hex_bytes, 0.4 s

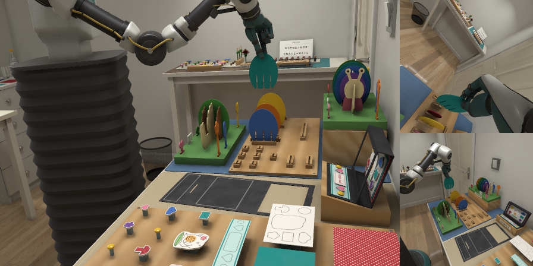R 184 154 1209, 24 97 -7, 29 0 96, 0, tips 15 41 124, 24 54 126, 6 54 125, -10 41 57, -22 41 52. Base. Camera 383, -3 31 95, 100 9 0

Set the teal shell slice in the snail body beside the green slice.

A0B42468D7A28007F8FFF8008008008008008008008008007F48097F6800800800800800800
